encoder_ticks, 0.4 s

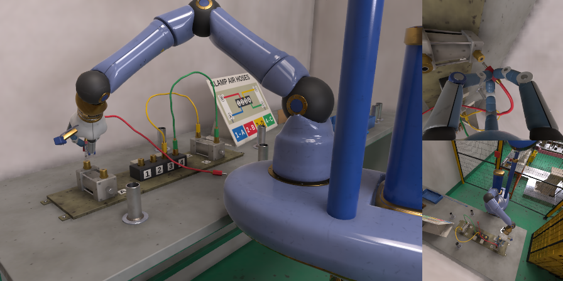R joints 9 53 57 101 80 -72 -62, 624 164 147, 63 -33 -71, 63 -32 71, 6, tips 0 -9 141, 10 4 143, -13 3 143. Torso joints 591. Base. Camera -154 749 428, 51 -81 -29, -85 -53 -1
2146,2645,2700,3196,2962,1227,1344,6,0,-9,141,10,4,143,-13,3,143,591,0,0,2048

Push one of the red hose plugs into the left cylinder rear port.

2080,2662,2646,3186,2916,1169,1361,0,0,-8,141,0,1,138,-3,1,138,591,0,0,2048
